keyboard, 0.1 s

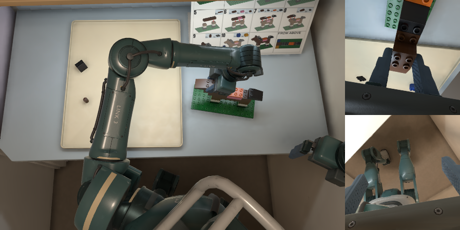R 318 652 68, 0 100 0, 89 0 -45, 110. L 121 882 349, -33 94 6, -15 1 -99, 31. Base. Camera 1028, 0 96 27, 100 0 0

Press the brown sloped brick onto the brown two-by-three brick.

L> a1 f2 x11
